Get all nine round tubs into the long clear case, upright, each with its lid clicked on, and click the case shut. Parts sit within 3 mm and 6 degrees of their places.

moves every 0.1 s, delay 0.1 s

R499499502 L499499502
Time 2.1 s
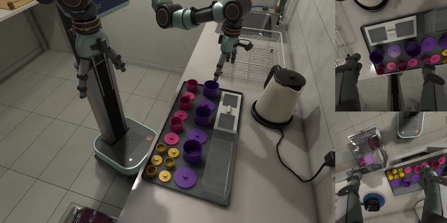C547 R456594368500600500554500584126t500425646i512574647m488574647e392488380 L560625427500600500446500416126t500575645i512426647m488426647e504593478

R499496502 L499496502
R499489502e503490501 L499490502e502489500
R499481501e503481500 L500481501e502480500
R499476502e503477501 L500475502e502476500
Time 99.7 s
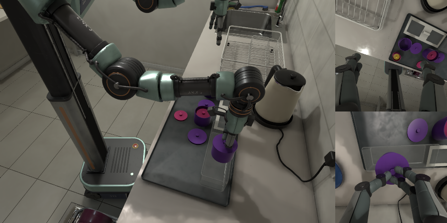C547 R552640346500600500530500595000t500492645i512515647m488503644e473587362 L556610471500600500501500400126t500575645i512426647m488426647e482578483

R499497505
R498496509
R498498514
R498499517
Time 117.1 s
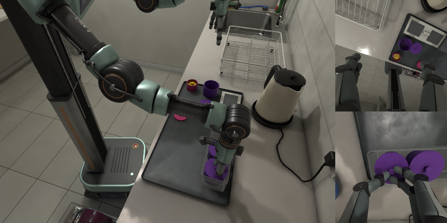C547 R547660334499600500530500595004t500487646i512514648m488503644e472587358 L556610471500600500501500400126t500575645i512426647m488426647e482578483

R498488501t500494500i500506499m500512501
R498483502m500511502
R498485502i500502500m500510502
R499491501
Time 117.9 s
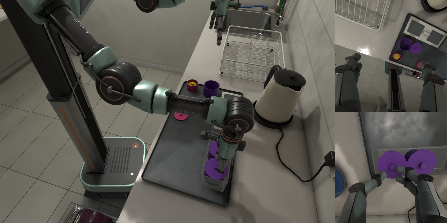C547 R547654334499600500530500595020t500481646i512519647m488517646e470587357 L556610471500600500501500400126t500575645i512426647m488426647e482578483

hold
hold
R498498501
R497498500
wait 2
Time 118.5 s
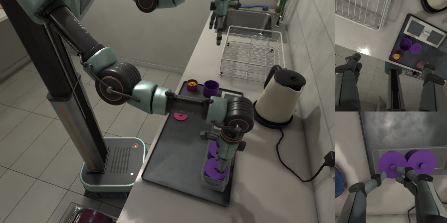C547 R546654334499600500530500595020t500481646i512519647m488517646e470588356 L556610471500600500501500400126t500575645i512426647m488426647e482578483

hold
B501503502
B505513510
B510528520
R501497507 B515541529
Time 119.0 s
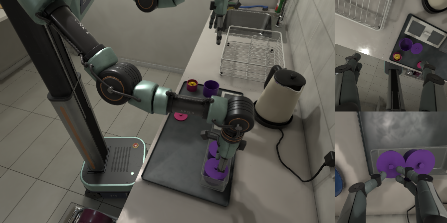C547 R549654339499600501528500596020t500481646i512519647m488517646e475588364 L556609476500600501503501400126t500575645i512426647m488426647e483578492

B518550535
B520554538
B520554539
B517548535
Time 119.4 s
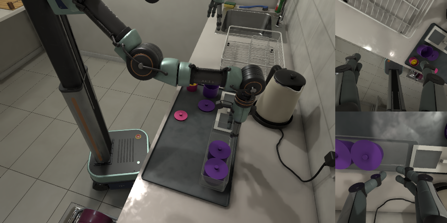C547 R569654381499600499518501598020t500481646i512518647m488517646e492588397 L561610519500600500514500401126t500575645i512426647m488426647e485578524

B513538529
Rm500501500 B509527520
B505512510
hold
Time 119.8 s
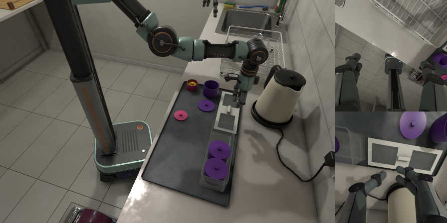C547 R578653409499600499510501599020t500481646i512518647m488518646e498588414 L559610546500600499521499402126t500575645i512426647m488426647e484578541

hold
hold
hold
hold
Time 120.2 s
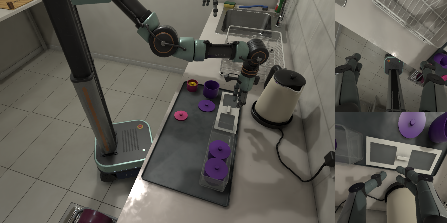C547 R578654407499600500510500600021t500481646i512518647m488518646e499588414 L560610543500600500521501402126t500575645i512426647m488426647e484578541

hold
hold
hold
hold
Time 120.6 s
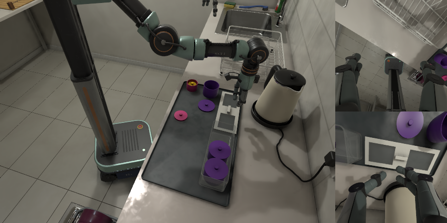C547 R578654409499600500510501600021t500481646i512518647m488518646e499588414 L560610545500600500522500402126t500575645i512426647m488426647e484578541

R494499499
R488498501500501499500
R478499502
R468500503500502499500
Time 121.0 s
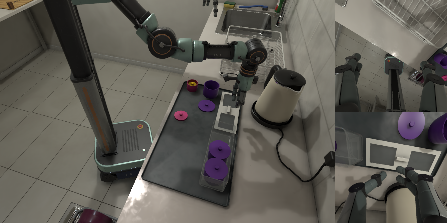C547 R575654408500600500511500599021t500481646i512518647m488518646e493592412 L560610544500600500521500402126t500575645i512426647m488426647e484578541

R458503503501504500500
R452505501501505500500
R448508501500506500500
R447510502500506500500
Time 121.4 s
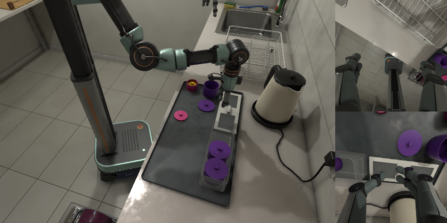C547 R557656409501600500517500599021t500481646i512518647m488518646e474599401 L560610545500600500521500402126t500575645i512426647m488426647e484578541

R447511503500506501500
R449511503500506501500
R452511503501506500500
R457511502501504500500
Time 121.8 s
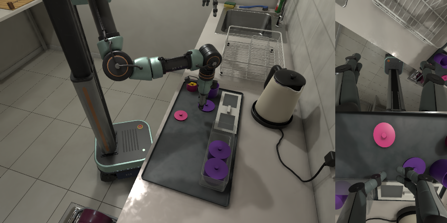C547 R535661410500600499526500597021t500481646i512518647m488518646e455599390 L560610545500600500521500402126t500575645i512426647m488426647e484577541

R464509501500503501500
R474506501500502501500
R483504501
R489503501500501500500
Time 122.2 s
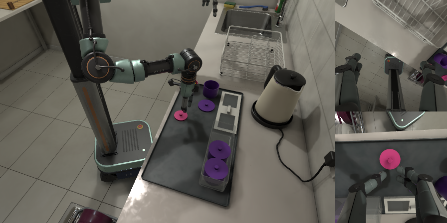C547 R521665410500600500530500595021t500481646i512518647m488518646e445596386 L560610544500600500521500402126t500575645i512426647m488426647e484577541

R494501501
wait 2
L498499501
hold
R499499500
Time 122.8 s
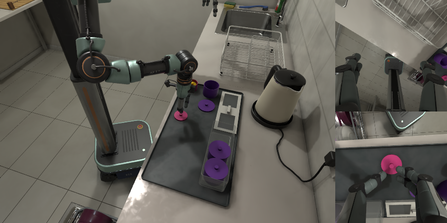C547 R519666410500600500530500595021t500481646i512518647m488518646e444596385 L560610545500600500521500402126t500575645i512426647m488426647e484577541

hold
R500499501
hold
hold
R498502501
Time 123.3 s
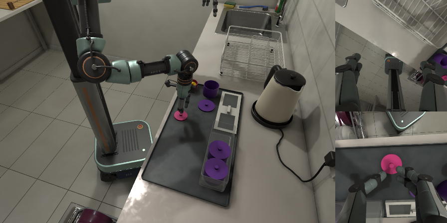C547 R519666410500600500530500595021t500481646i512518647m488518646e444596385 L560610545500600500521500402126t500575645i512426647m488426647e484577541

R498506501
R498511502
R498515502
R499514502
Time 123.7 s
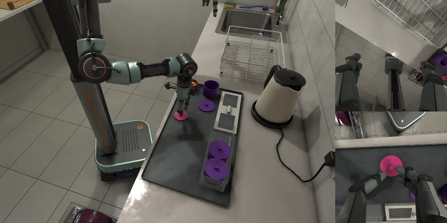C547 R519671410500600500530500595021t500481646i512518647m488518646e443599389 L560610545500600500521500402126t500575645i512426647m488426647e484577541

R499512501
R499508501
R498504500
R499501500
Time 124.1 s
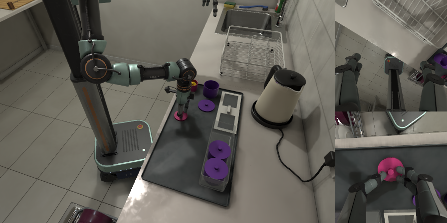C547 R519675410500600500530500595021t500481646i512518647m488518646e443601391 L560610545500600500521500402126t500575645i512426647m488426647e484577541

hold
hold
hold
R499499501t500505500i500495500m500496500
hold
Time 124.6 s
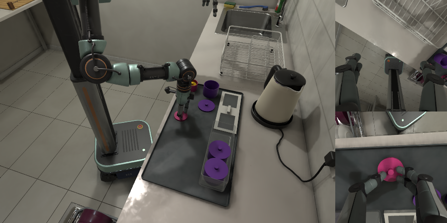C547 R519675410500600500530500595020t500481646i512518647m488518646e443601391 L560610545500600500521500402126t500575645i512426647m488426647e484577541

Rt500506500i500495500m500496500
Rt500506500i500494500m500495500
Rt500506500i500494500
Rt500506500i500499500m500495501
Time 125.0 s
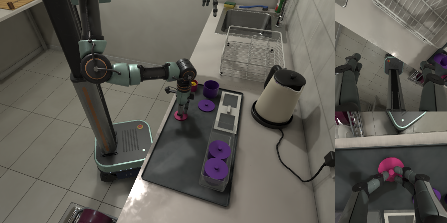C547 R519675411500600500530500595008t500488646i512513647m488512646e443601391 L560610545500600500521500402126t500575645i512426647m488426647e484577541

Rt500500499m500495500
Rm500495500
Rm500494499
Rt500507498i500496499m500498499
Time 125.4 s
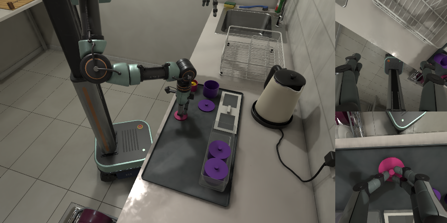C547 R519675410500600500530500595006t500487646i512513647m488507647e443601391 L560610545500600500521500402126t500575645i512426647m488426647e484577541

Rt500511497i500494498m500497498
hold
R499497501t500508497i500493498
R499493502
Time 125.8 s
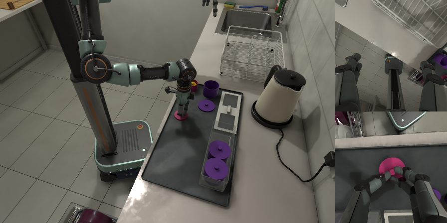C547 R519675411500600500530500595001t500491645i512515647m488504645e443601391 L560610545500600500521500402126t500575645i512426647m488426647e484577541

R501488507i500491497
R503484514t500505498
R506482523
R509483532
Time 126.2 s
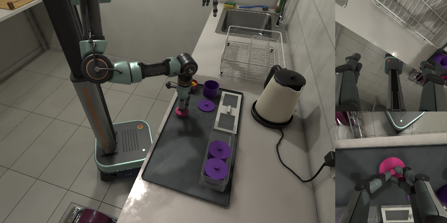C547 R521669416500600500530500595001t500491645i512515648m488504645e444602394 L560610544500600500521500402126t500575645i512426647m488426647e484577541

R512484540
R514486546
R515488548
R514490548
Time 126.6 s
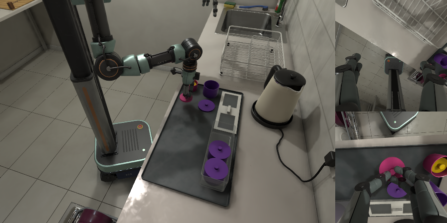C547 R527663435500600500531500595001t500491645i512515648m488504645e450611415 L560610545500600500521500402126t500575645i512426647m488426647e484577541

R513492546
R512494543
R511495537
R509497529
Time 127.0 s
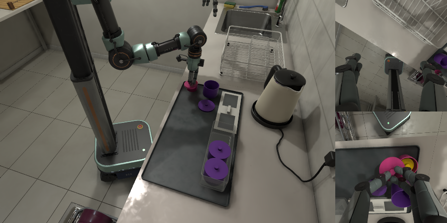C547 R533661454500600500530500595001t500491645i512514648m488504645e456613437 L560610545500600500521500402126t500575645i512426647m488426647e484577541

R506498520
R503498513
R501498507
hold
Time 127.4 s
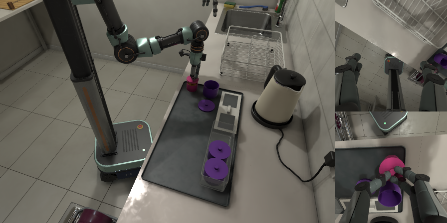C547 R535661460500600500530500595001t500491645i512515648m488504645e458612444 L560610545500600500521500402126t500575645i512426647m488426647e484577541

hold
hold
R499503499
R499506498
R499509497i500490496
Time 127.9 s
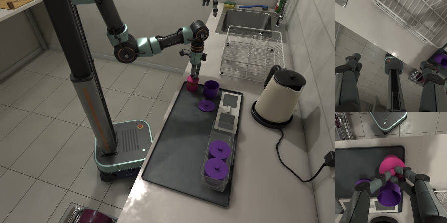C547 R535662460500600500530500595001t500491645i512515648m488504645e458612443 L560610545500600500521500402126t500575645i512426647m488426647e484577541

R499510498
R499510499
R498510499
R498509500
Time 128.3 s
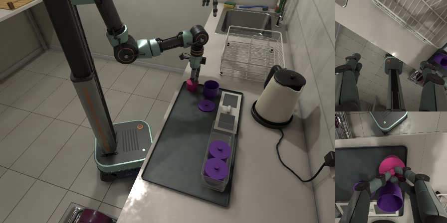C547 R536666459500600500530500595001t500491645i512514647m488504645e458612442 L560610545500600500521500402126t500575645i512426647m488426647e484577541

R498512500
R498514500t500507497i500493498
R499514499
R499514499
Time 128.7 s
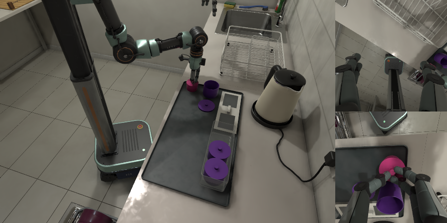C547 R535667459501600500531500595001t500491645i512514646m488504645e458612442 L559610545500600500521500402126t500575645i512426647m488426647e484577541

hold
R498509500
R498504499
R498501499
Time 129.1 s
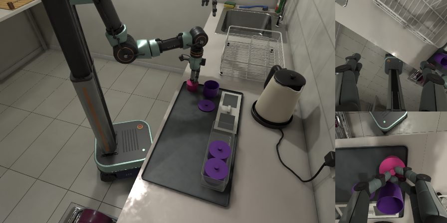C547 R536667459500600500531500595001t500491645i512514646m488504645e458612442 L559610545500600500521500402126t500575645i512426647m488426647e485577541

R498499500
R498499500
R498499500
hold
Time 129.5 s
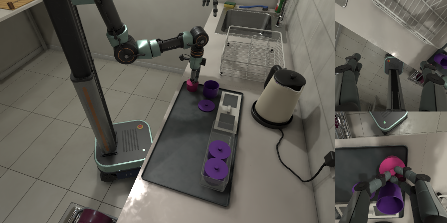C547 R536666459500600500530500595001t500491645i512514647m488504645e458612442 L560610545500600500522500402126t500575645i512426647m488426647e484577541

hold
R499495500
R499490500
R500481500
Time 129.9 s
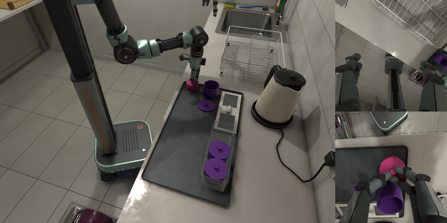C547 R535665459500600500530500595001t500492645i512515647m488504645e458612442 L560610545500600500521500402126t500575645i512426647m488426647e484577541

R502474499i500490497
R507471496
R512471494
R518476492
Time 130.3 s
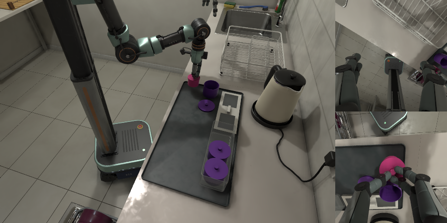C547 R538654458500600500530500595001t500492645i512515647m488504645e462611441 L559610545500600500521500402126t500575645i512426647m488426647e484577541

R524481489
R528489487
R530495486
R526499488
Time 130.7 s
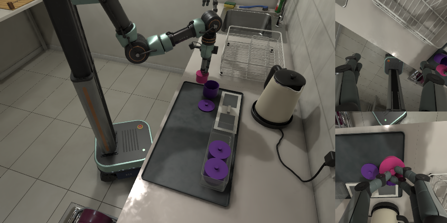C547 R549648453500600500531500595001t500492645i512515647m488504645e475607436 L560610545500600500521500402126t500575645i512426647m488426647e484577541

R520501490
R513501494501499499500
R507500497
R503500499
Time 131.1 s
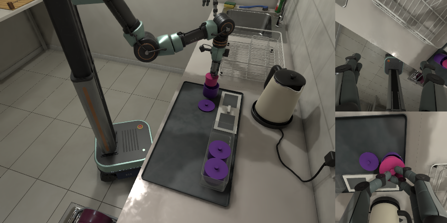C547 R558649449500600501530499595001t500492645i512515647m488504645e481605434 L560610545500600500521500402126t500575645i512426647m488426647e484578541

hold
hold
hold
hold
R498501500
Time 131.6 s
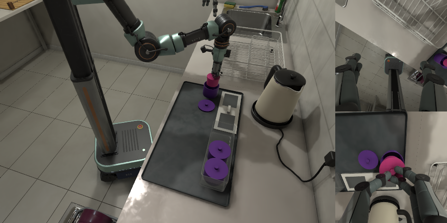C547 R558649449500600501530499595001t500492645i512515647m488504645e481605434 L560610545500600500521500402126t500575645i512426647m488426647e484578541

R498504500t500505498
R498508500503500500500
R499513500505500500500
R499517499
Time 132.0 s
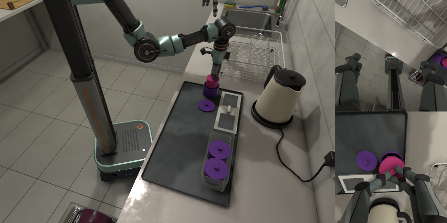C547 R558653449500600504530496595001t500491645i512514647m488504645e480605432 L560610545500600500521500402126t500575645i512426647m488426647e484578541

R499519499502500500500
R499519500
R499517500
R498513501
